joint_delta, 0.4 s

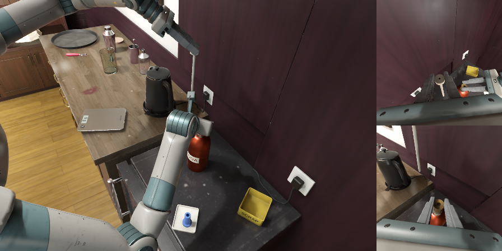R joints 36 12 -27 107 -148 79 2, 723 -23 256, 62 49 -61, 62 -78 0, 31. L joints 96 42 -82 105 -112 58 39, 756 115 486, 66 -41 -63, -53 -85 0, 30. Torso joints 909. Base. Camera 327 -573 855, 38 63 -68, 87 -49 4

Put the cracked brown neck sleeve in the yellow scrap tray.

R530533540514524539519490 L500500500501499500501471 B500500500
